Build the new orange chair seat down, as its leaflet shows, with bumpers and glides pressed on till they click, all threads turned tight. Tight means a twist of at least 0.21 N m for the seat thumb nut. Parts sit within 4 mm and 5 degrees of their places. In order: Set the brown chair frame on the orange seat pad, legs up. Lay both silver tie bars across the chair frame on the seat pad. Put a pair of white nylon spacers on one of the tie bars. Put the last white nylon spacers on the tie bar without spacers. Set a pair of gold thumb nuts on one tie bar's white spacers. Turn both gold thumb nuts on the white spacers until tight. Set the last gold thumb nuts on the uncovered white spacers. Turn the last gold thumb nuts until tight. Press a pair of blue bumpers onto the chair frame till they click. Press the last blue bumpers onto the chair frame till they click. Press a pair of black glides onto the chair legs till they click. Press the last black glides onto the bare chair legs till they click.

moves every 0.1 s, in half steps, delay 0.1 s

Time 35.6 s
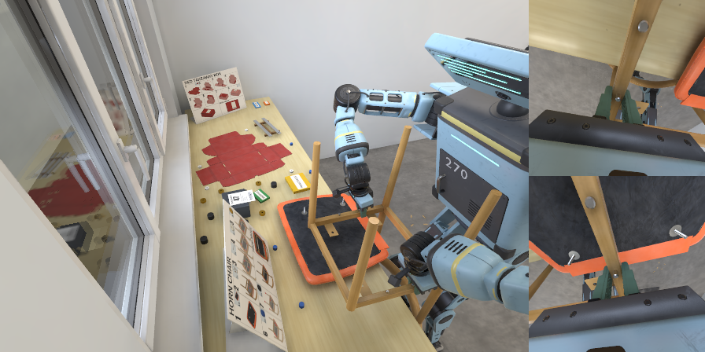C539 R581715450522597505477500597018e570624515 L599715371522598505477500597018e620623310

B500464500
B500465500
B500466500
B500468500
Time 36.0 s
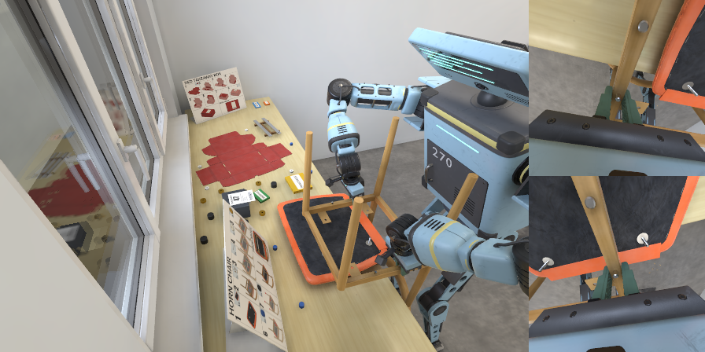C539 R577715466522597505477500597018e566624531 L595715386522598505478500597018e616623326

B500470499
B500472499
B500474500
B500476500
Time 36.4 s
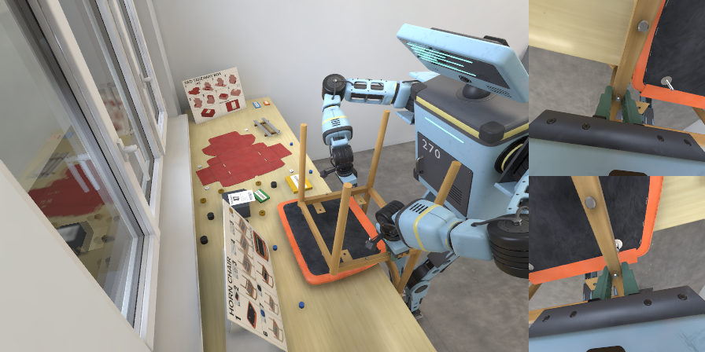C539 R574715479522597505477500597018e563624544 L592714400522598505478500597018e613622339

B500478500
B500481500
B500484500
B500487500
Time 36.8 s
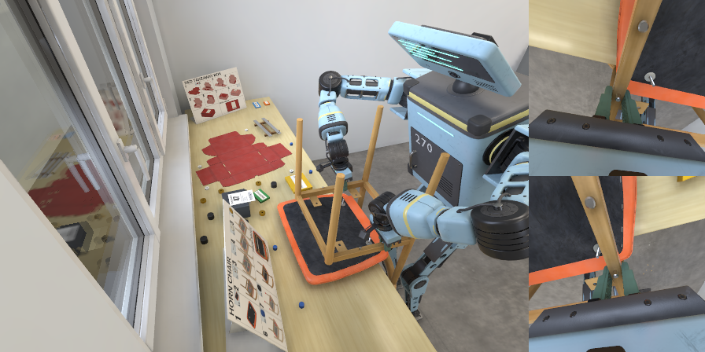C539 R572715489522597505477500597018e561624554 L590714409522598505478500597018e611622348

B500490500
B500492500
B500495500
hold
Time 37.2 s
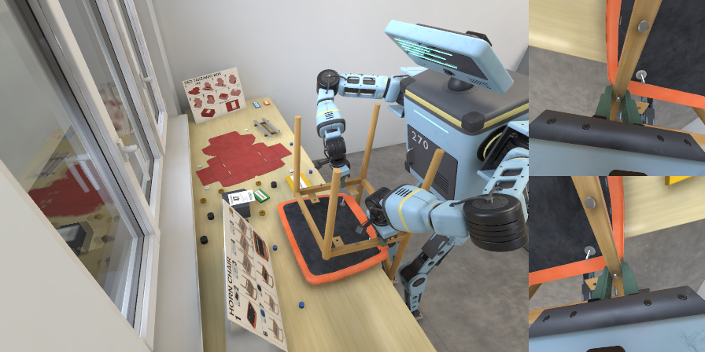C539 R571715494522597505477500597018e560624558 L589715414522598505478500597018e610622353

hold
hold
R486494493 L486496493
R469498490 L471498488
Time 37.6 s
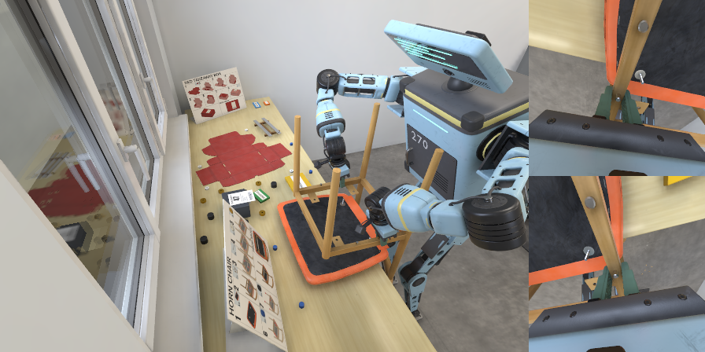C539 R571715494522597505477500597018e560624559 L589715414522598505478500597018e610622353

R461500486 L463500485
R461500486499500501500 L464500486
R468500488500500500500 L470502487
R474504491 L478506490500498500500
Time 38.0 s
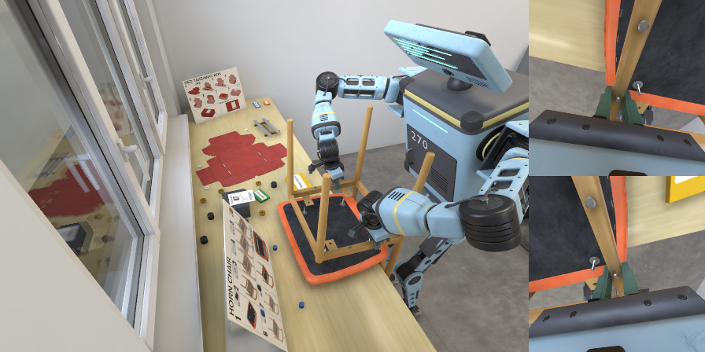C539 R563716491523597505477500597018e559625556 L581716411522597505477500597018e609624354

R485508495 L488510495
R494510500 L496510498
R500508500 L500508500
R500506500 L501506499
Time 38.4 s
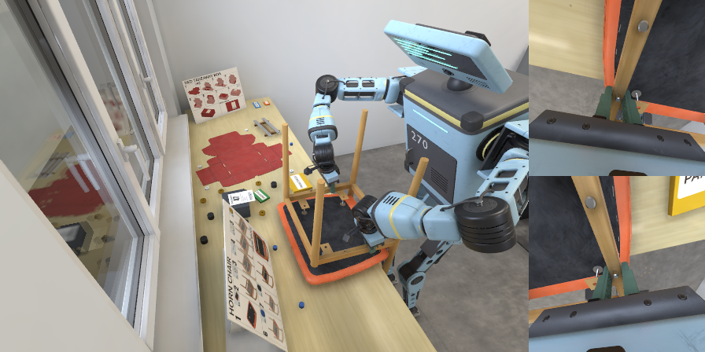C539 R560720490523597506476500597018e558628553 L578719410522597506477500597018e608627355

R501504499 L501504499
R503504500 L501504499
R500500500
R500496500e500496497
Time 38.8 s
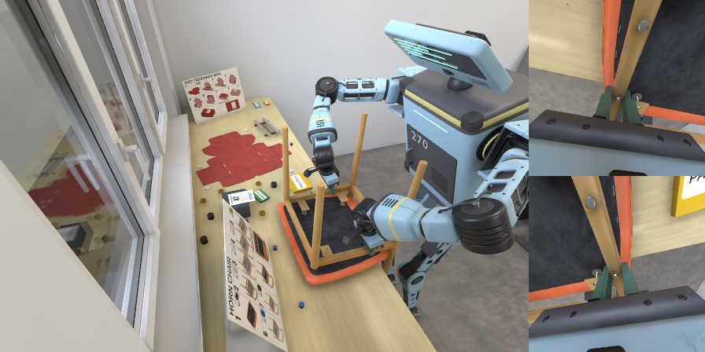C539 R560722490523597506476500597018e558630553 L578722410522597506477500597018e607628355

Re500494497
hold
R500494500 L501496499
R500502500 L501502499
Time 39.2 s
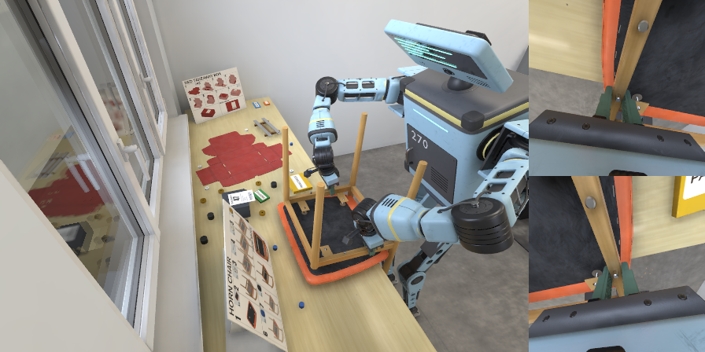C539 R560723490523597506476500597018e558629552 L578722410522597506477500597018e607628356

R500510500 L501510499
R501516501 L500516500e491508508
R500514500 L499516499e491508508
R500512500 L501512499e494508508
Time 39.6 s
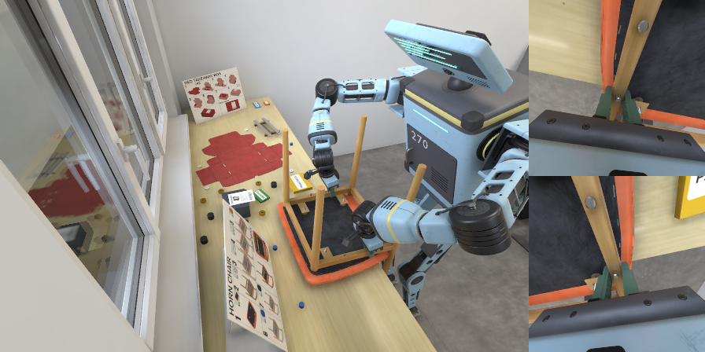C539 R560726490522597506476500597018e558631552 L578725410522597506477500597018e606630356

R500508500 L501508499e497506505
Le497504505
R503498500 L501498499
hold
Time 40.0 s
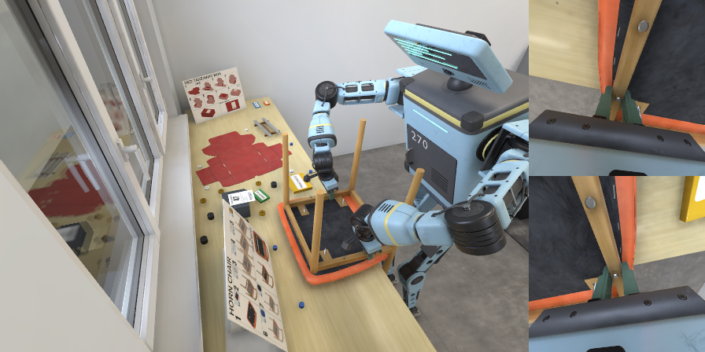C539 R560729490523597505476500597018e558634551 L578728410522597505477500597018e606632357

hold
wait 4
R503498500500500500524 L501500499499500499524
hold
hold
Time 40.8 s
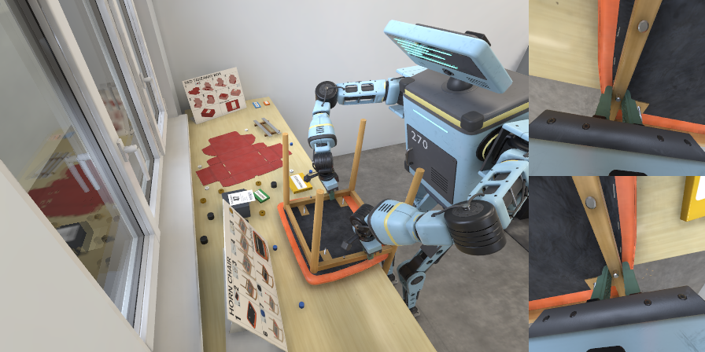C539 R560729490523597505476500597020e558633551 L578728410522597505477500597018e605632357

L501502501500500500500
hold
hold
hold
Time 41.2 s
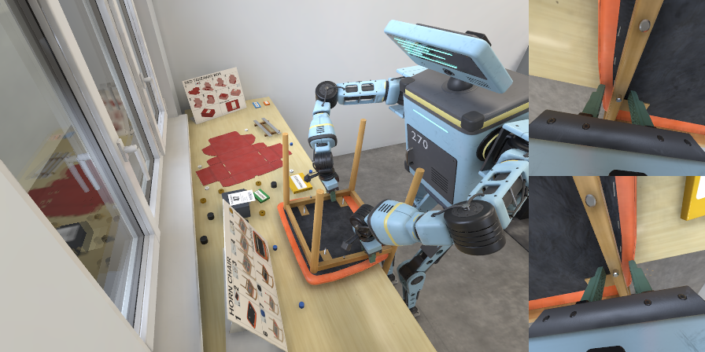C539 R560729490523597505476500597042e558634551 L578729410523597505477500597042e605632357

hold
L499498499
hold
R497500500
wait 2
R500498500
hold
R500494500 L500496500
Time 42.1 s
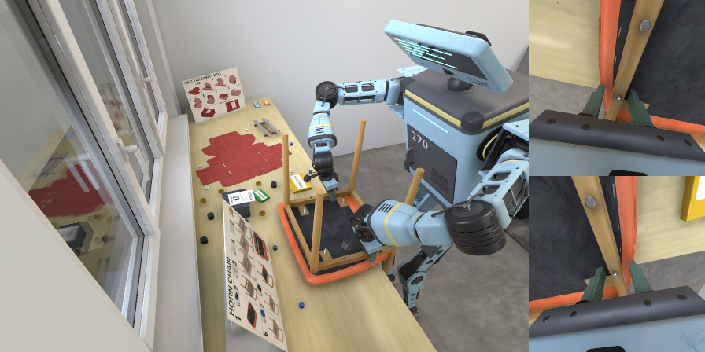C539 R560729490523597505476500597042e558634551 L578729410523597505477500597042e605632357

R500474500 L500476500
R500450500e501464510 L500450500
R499422499e502448514 L500422500
R499404499e506442519 L499404499
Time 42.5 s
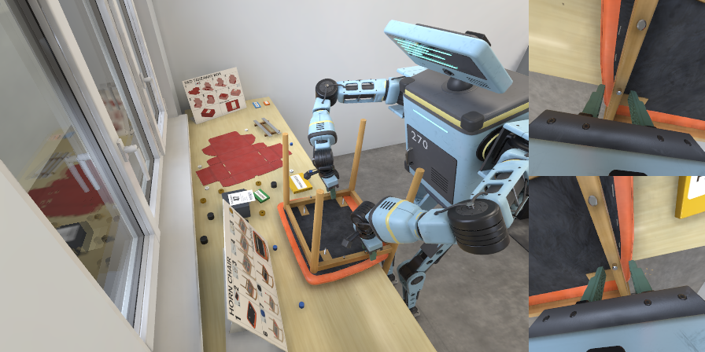C539 R560724490523597505477500597042e558630552 L578723410522597505477500597042e606629356

R494394500e509440522 L496394498500500500500
R490392498499500501500e512440519 L493392498500500503500
R490394498500500503500 L490394498
R489390496500500503500 L489392496500500503500e522444494
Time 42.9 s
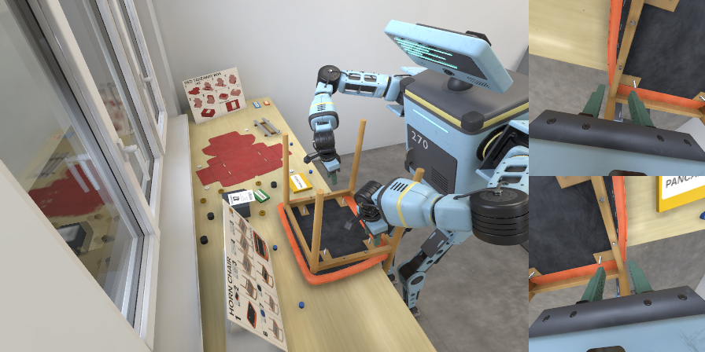C539 R559702490522597505477500597042e560617557 L578701410521598505477500597042e611617353

R490394498 L492396497e520444498
R489392499500500503500 L490392498499500501500
R493392501500500506500 L492392499498500504500
R496392501500500506500 L496392501500500506500
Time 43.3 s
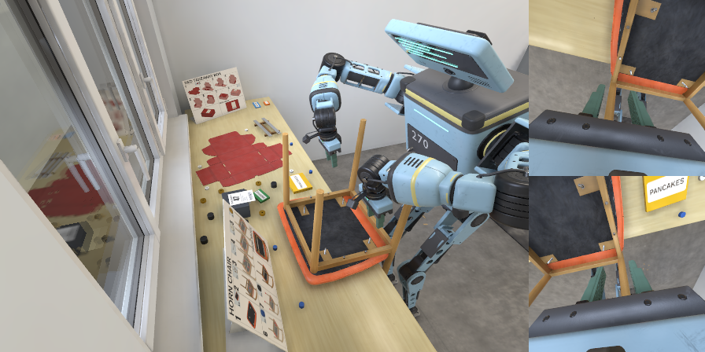C539 R556678489519598504477500597042e563605560 L575678409519598505477500597042e616605352

R498392504498500507500e523446511 L498394504498500507500
R502392509498500510500e530444516 L501394507497500508500e522448510
R508394512498502510500e532450518 L506394510496500511500e525446510
R512394513498502513500e533454519 L509394513498500513500e528448510
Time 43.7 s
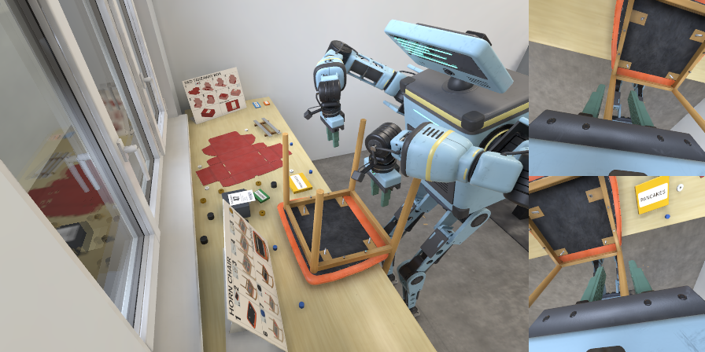C539 R556654490513599503477500597042e569594563 L575654410514599503477500597042e621595352

R513400515496500514500e534458521 L510400515496500514500
R516410515496500514500e534462521 L513412515496502514500
R513432512498500510500 L511432512498502510500
R509456508499500508500 L507454507498500507500
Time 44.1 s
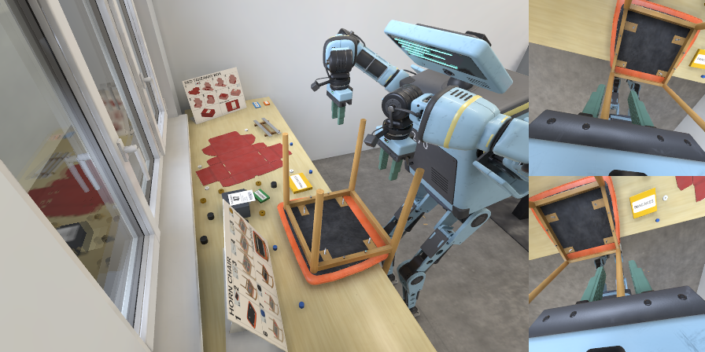C539 R559632493503600500477500597042e576585568 L578633413503600501478500597042e627584355

R503480503 L503480503
hold
hold
hold
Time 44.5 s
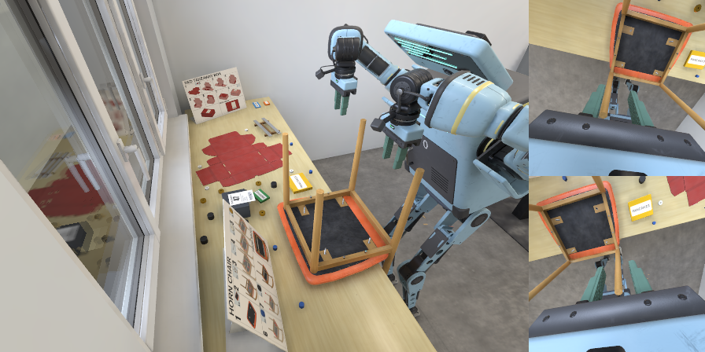C539 R560626494500600500478500597042e578583569 L579626414500600500478500597042e628582356

hold
hold
R500502500
hold
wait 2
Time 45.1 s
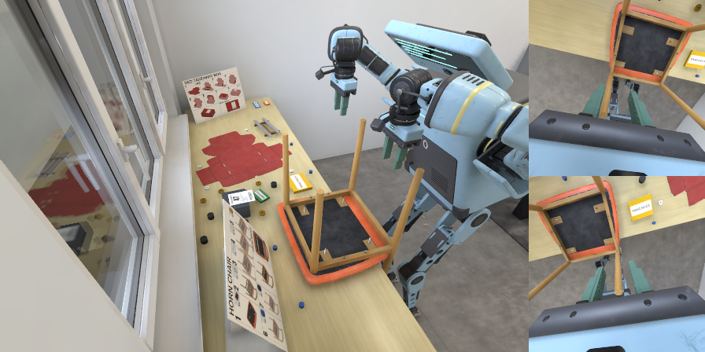C539 R560626494500600500477500597042e578583569 L579626414500600500478500597042e628582356

B500499497
B498495490
B496490478
B494486467
B492482456
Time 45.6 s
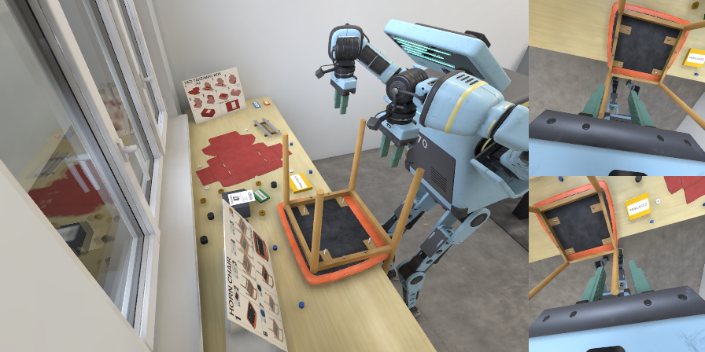C539 R561626499500600501481499598042e582583574 L577627418500600500481500598042e625582359

B490477447
R501500501 B489474439
B487472432
B486470427
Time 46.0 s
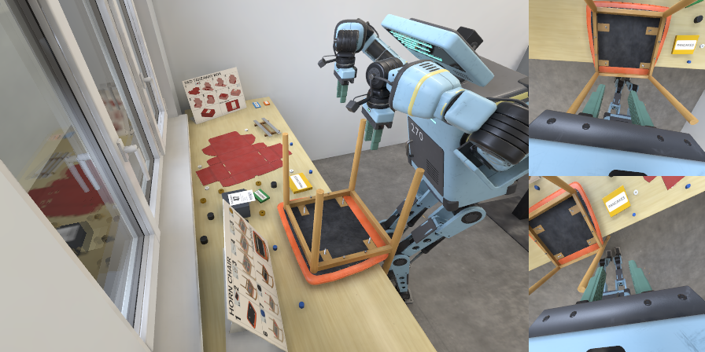C539 R568626525500600500496500600042e600583596 L571626443500600500496500600042e609582377

B485468424
B485467422
B485468423
B485469425
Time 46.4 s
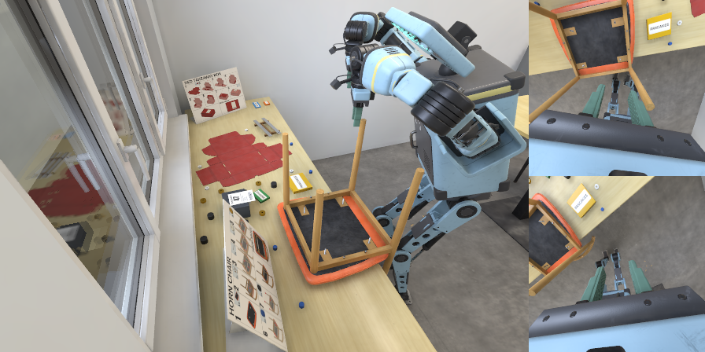C539 R586626561500600500519500598042e633583622 L570626480500600500519500598042e591582406

B486470428
B487472433
B489475441
B491479449
